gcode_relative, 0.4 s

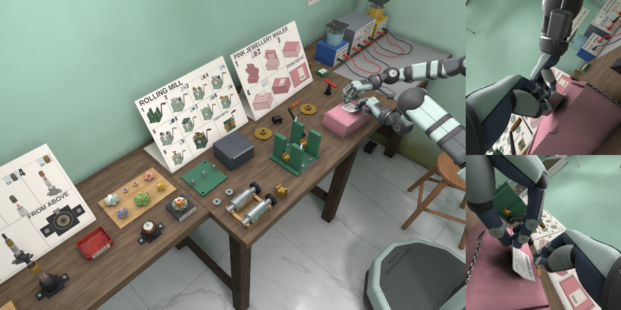R 675 -36 91, 27 50 -82, 39 72 57, 0, tips 12 33 104, 18 40 105, 3 41 105, -11 42 102. L 606 -38 95, 73 -4 -68, -67 15 -72, 0, tips 12 -33 104, 18 -45 105, 3 -43 105, -10 -43 101. Base. Camera 75 1064 996, 54 -43 -72, -64 -77 -2

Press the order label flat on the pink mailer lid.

T1 G91 G1 X-0.9 Y-0.3 Z-16.4
T1 M100 (thumb) -0.4 2.9 -1.2
T1 M100 (index) 0.0 -1.7 -0.9
T1 M100 (middle) 0.0 -1.0 -0.2
T2 G91 G1 X-0.9 Y0.0 Z-4.2 A0.0 B0.0 C0.0 S16.2
T2 M100 (thumb) 0.0 10.5 0.3
T2 M100 (index) 0.0 -7.7 0.1
T2 M100 (middle) 0.0 -9.7 0.1
T2 M100 (ring) 0.0 -8.6 0.9
